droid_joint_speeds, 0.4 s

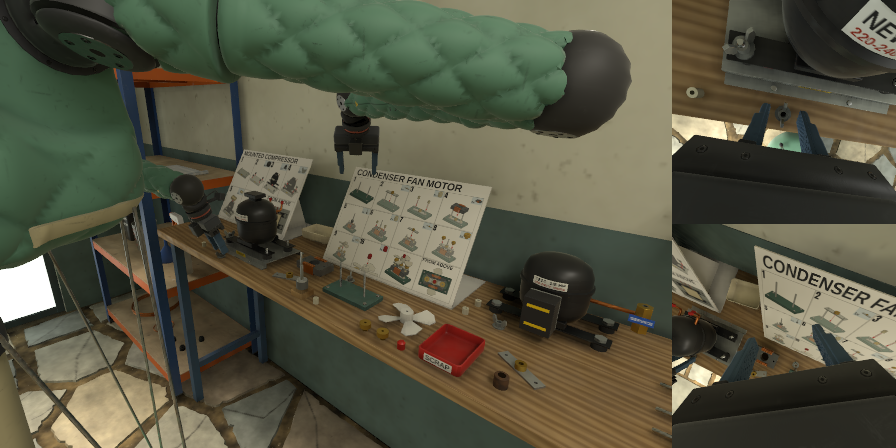R joints 65 67 -74 128 -121 68 42, 681 -276 284, 45 18 -88, 36 -93 0, 76. L joints 54 48 -97 128 -153 73 74, 532 116 32, 36 -10 -93, -27 -96 0, 39. Torso joints 822. Base. Camera -228 -720 459, 83 47 -31, 49 -87 0

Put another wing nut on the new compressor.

[0.00, 0.00, 0.00, 0.00, 0.00, 0.00, 0.00, 0.31, -0.04, -0.01, -0.01, -0.04, -0.03, -0.03, 0.00, 1.00, 0.000, 0.000, 0.000, 0.000]
